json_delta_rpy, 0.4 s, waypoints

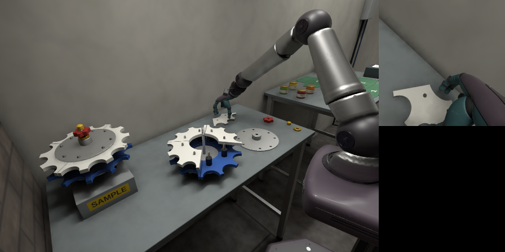R 623 -254 887, 0 0 -100, 99 -14 0, 71, tips 15 4 125, 24 90 126, 6 90 125, -10 40 66, -22 39 60. Base. Camera 128 619 1374, 57 -67 -48, -79 -61 -8

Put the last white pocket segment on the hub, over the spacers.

{"arm": {"position": {"x": -0.3, "y": -1.8, "z": -23.2}, "rotation": {"roll": 0.0, "pitch": 0.0, "yaw": -0.1}, "grip": 0.56, "thumb": {"thumb_x": 0.0, "thumb_y": 11.0, "thumb_z": 0.0}, "index": {"index_x": 0.0, "index_y": -9.0, "index_z": 0.0}, "middle": {"middle_x": 0.0, "middle_y": -12.0, "middle_z": 0.0}, "little": {"little_x": 0.3, "little_y": -0.1, "little_z": 0.1}}}
